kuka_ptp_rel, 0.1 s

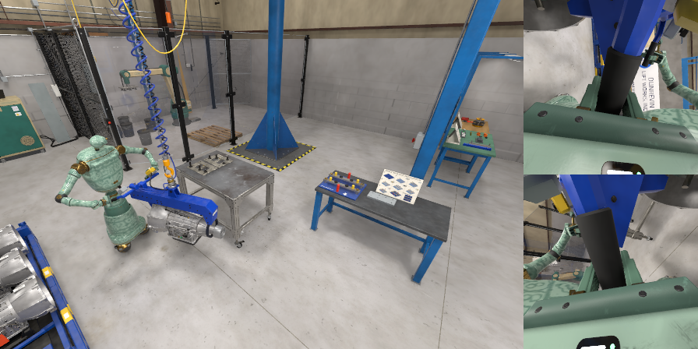R joints 6 58 -25 103 149 -60 -20, 383 -208 212, 20 94 -27, 46 -33 -82, 33. L joints 25 67 -47 105 148 -51 -19, 396 209 215, 18 -90 -40, -44 -44 78, 33. Torso joints 365. Base. Camera 2399 -1530 1616, -27 82 -50, 95 32 0

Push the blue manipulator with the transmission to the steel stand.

R: PTP_REL {A1 -0.03, A2 0.02, A3 0.03, A4 -0.01, A5 0.05, A6 -0.02, A7 -0.03}
R: GRIP(0.4)
L: PTP_REL {A1 0.01, A2 0.01, A3 -0.01, A4 0.06, A5 -0.06, A6 0.05, A7 0.04}
L: GRIP(0.3)
SET_base({forward 2.5, left -1.4, turn_left 0.02})
